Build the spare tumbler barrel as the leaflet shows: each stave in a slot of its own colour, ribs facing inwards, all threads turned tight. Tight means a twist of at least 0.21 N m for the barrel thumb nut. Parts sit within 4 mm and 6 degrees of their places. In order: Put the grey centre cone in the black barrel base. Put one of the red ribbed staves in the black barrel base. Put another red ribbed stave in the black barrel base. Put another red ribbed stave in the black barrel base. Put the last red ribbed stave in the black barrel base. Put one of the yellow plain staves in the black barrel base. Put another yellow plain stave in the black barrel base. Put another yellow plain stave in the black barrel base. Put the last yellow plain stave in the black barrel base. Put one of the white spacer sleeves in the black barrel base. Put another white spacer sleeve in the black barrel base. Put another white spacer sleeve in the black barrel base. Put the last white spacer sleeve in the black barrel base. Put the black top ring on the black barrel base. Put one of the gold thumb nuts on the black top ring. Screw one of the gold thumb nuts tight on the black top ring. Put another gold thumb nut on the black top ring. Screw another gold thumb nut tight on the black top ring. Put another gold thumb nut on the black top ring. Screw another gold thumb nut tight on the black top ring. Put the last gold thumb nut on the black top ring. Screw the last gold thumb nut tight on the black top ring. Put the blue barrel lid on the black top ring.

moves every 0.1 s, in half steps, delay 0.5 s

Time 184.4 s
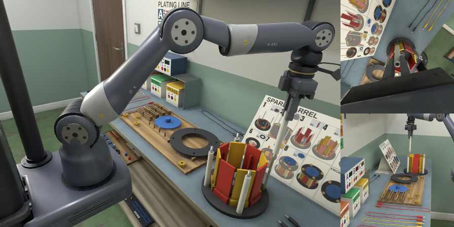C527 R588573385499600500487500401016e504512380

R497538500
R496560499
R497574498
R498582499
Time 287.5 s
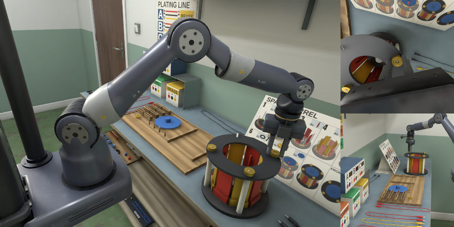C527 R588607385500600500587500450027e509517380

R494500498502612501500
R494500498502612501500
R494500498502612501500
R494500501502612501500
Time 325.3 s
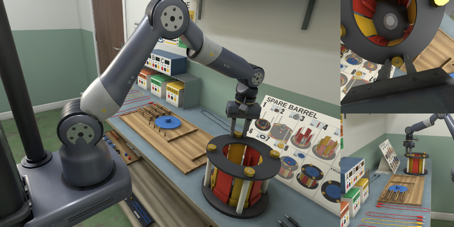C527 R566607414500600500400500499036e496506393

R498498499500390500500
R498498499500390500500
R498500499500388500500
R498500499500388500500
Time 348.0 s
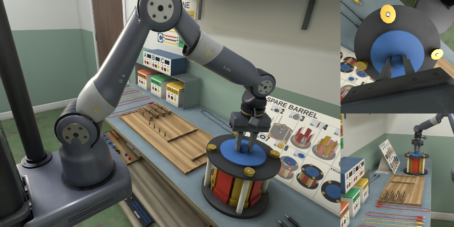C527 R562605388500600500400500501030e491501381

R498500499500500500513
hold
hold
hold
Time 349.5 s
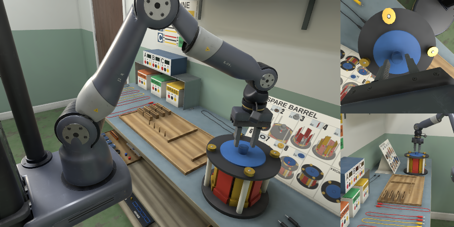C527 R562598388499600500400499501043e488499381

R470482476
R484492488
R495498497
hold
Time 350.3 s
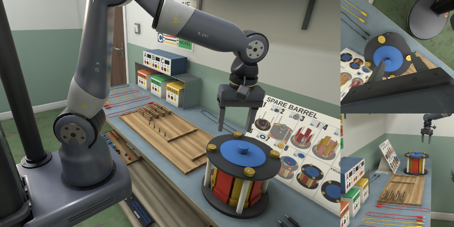C527 R546579376500600501400500501070e467489376

hold
hold
hold
hold
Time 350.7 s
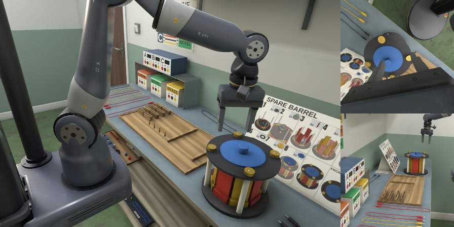C527 R546579376500600501400500501070e468489376

hold
hold
hold
hold
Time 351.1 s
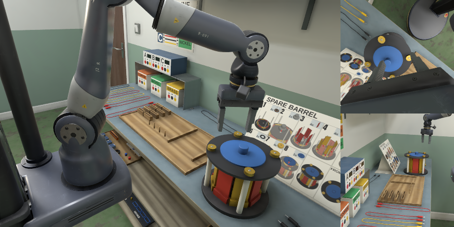C527 R546579376500600501400500501070e468489376

hold
hold
hold
hold
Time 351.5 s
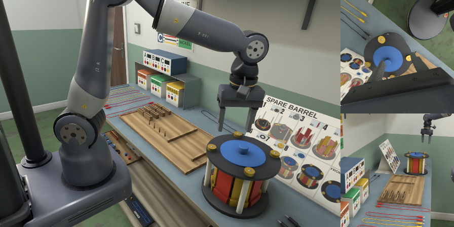C527 R546579376500600501400500501070e468489376

done
